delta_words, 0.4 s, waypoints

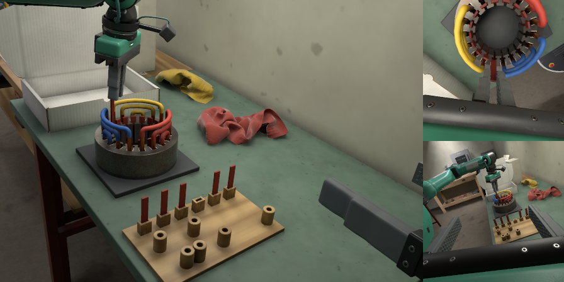R 159 179 272, -51 7 86, 86 12 50, 110. L -167 339 787, -9 100 1, -22 -1 -98, 11. Camera 496, 4 48 87, 100 -9 0

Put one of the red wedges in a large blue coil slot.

R right 0 L right 2 down 8 near 1 close 11
